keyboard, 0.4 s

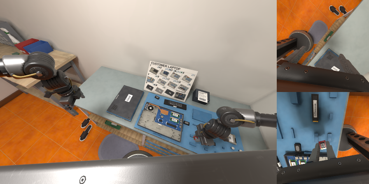R 386 678 144, -1 100 0, -12 0 -99, 21. L -368 492 297, 0 100 0, -5 0 100, 110. Base. Camera 1583, 0 78 62, 100 1 0

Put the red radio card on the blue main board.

R> a88 w59 e6 x10
